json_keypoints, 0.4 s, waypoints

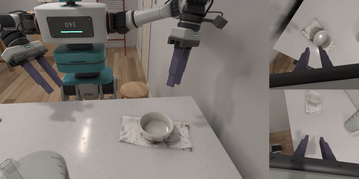R 466 -7 133, 31 56 -77, 92 -39 9, 42. L 524 402 172, 18 -17 -97, 69 -69 25, 34. Camera 986 234 453, -83 7 -55, 8 100 1
{"right": {"points": [428.5, -74.1, 224.7, 437.9, 4.9, 129.7, 494.6, -19.0, 135.5]}, "left": {"points": [503.0, 422.8, 288.0, 542.5, 383.5, 178.3, 505.5, 420.6, 165.0]}}

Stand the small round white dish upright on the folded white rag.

{"right": {"points": [428.8, -73.8, 225.0, 438.0, 5.2, 129.9, 494.7, -18.7, 135.7]}, "left": {"points": [501.1, 424.9, 299.9, 540.4, 385.7, 190.1, 503.3, 422.8, 176.9]}}
